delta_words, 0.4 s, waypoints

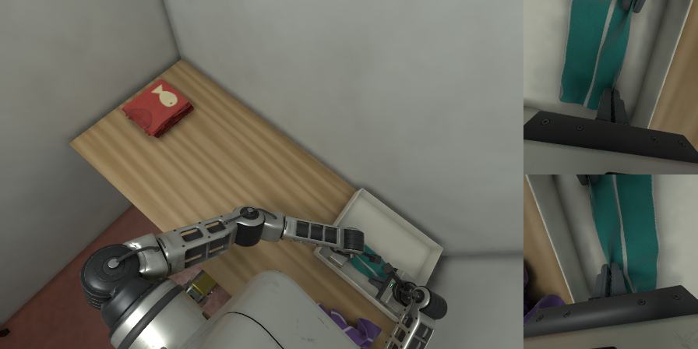R 447 845 -63, -13 98 18, 64 -5 77, 5. L 338 844 28, 21 97 -10, -64 6 -77, 3. Base. Camera 1653, 7 94 35, 100 -8 0

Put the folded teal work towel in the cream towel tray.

R down 2 near 2 tipaway 0 open 15 L left 1 down 1 near 1 tipaway 0 open 11 B500500500
